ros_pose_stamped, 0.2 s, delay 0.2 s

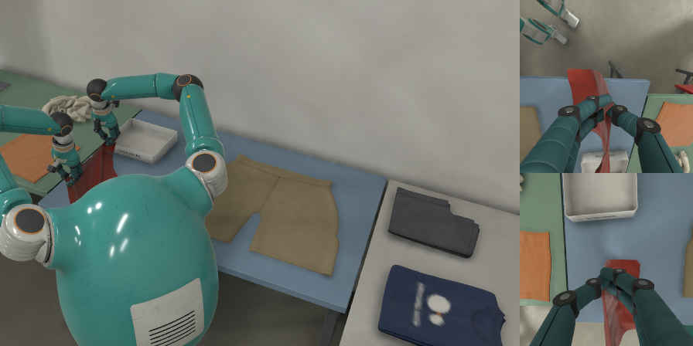R 591 -174 991, 21 -15 -97, -81 -58 -8, 0, tips 0 -4 146, 12 0 146, -12 4 148. L 456 10 974, 15 -6 -99, 81 58 9, 0, tips 0 5 146, 12 -1 147, -12 -3 148. Base. Camera -971 378 2093, 63 -50 -60, -56 -82 9
right_pose: {position: {x: 0.5905, y: -0.1736, z: 0.9912}, orientation: {x: 0.880, y: -0.457, z: 0.127, w: 0.019}}
right_gripper: {position: 0.0000}
right_thumb: {thumb_x: 0.0000, thumb_y: -0.0042, thumb_z: 0.1459}
right_index: {index_x: 0.0115, index_y: -0.0001, index_z: 0.1464}
right_middle: {middle_x: -0.0115, middle_y: 0.0044, middle_z: 0.1482}
left_pose: {position: {x: 0.4561, y: 0.0102, z: 0.9741}, orientation: {x: 0.458, y: 0.885, z: 0.008, w: 0.078}}
left_gripper: {position: 0.0000}
left_thumb: {thumb_x: 0.0000, thumb_y: 0.0049, thumb_z: 0.1458}
left_index: {index_x: 0.0115, index_y: -0.0007, index_z: 0.1466}
left_middle: {middle_x: -0.0115, middle_y: -0.0028, middle_z: 0.1477}
base: {forward: 0.0000, left: 0.0000, turn_left: 0.000}

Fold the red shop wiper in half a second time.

right_pose: {position: {x: 0.6037, y: -0.1634, z: 0.9780}, orientation: {x: 0.880, y: -0.457, z: 0.129, w: 0.018}}
right_thumb: {thumb_x: 0.0000, thumb_y: 0.0107, thumb_z: 0.1382}
right_index: {index_x: 0.0115, index_y: -0.0095, index_z: 0.1416}
right_middle: {middle_x: -0.0115, middle_y: -0.0100, middle_z: 0.1413}
left_pose: {position: {x: 0.4697, y: 0.0195, z: 0.9603}, orientation: {x: 0.458, y: 0.885, z: 0.008, w: 0.080}}
left_thumb: {thumb_x: 0.0000, thumb_y: -0.0093, thumb_z: 0.1381}
left_index: {index_x: 0.0115, index_y: 0.0102, index_z: 0.1413}
left_middle: {middle_x: -0.0115, middle_y: 0.0102, middle_z: 0.1413}
base: {forward: 0.0001, left: 0.0001, turn_left: 0.000}
